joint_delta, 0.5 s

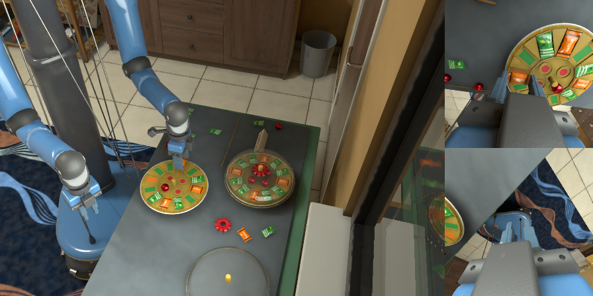R joints -5 5 104 0 -109 3, 461 -180 121, -1 0 -100, 5 -100 0, 23. L joints -7 1 102 0 -103 43, 438 169 85, 0 0 -100, 59 -81 0, 46. Torso joints 745. Base. Camera 1272 -319 1211, -52 42 -74, 62 78 0

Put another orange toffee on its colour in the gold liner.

L499497471500531499498
